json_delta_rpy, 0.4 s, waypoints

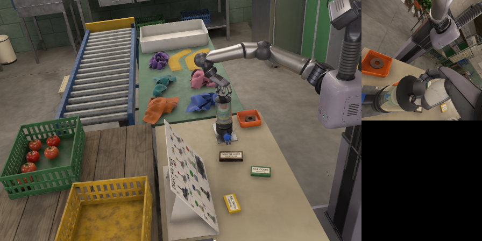R 492 -272 228, -1 2 -100, -80 60 2, 31, tips 12 16 104, 20 60 105, 5 60 106, -8 37 46. Base. Camera 750 1170 1093, -2 -83 -56, -99 10 -10

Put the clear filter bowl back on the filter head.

{"arm": {"position": {"x": 1.0, "y": 0.7, "z": -7.7}, "rotation": {"roll": -0.4, "pitch": -0.2, "yaw": -34.5}, "grip": 0.20, "thumb": {"thumb_x": 2.1, "thumb_y": 17.0, "thumb_z": -4.0}, "index": {"index_x": -1.0, "index_y": -8.0, "index_z": -2.0}, "middle": {"middle_x": -1.0, "middle_y": -8.0, "middle_z": -3.0}, "ring": {"ring_x": 0.0, "ring_y": 0.0, "ring_z": -0.1}}, "base": {"forward": 0.1, "left": -0.1, "turn_left": 0.0}}
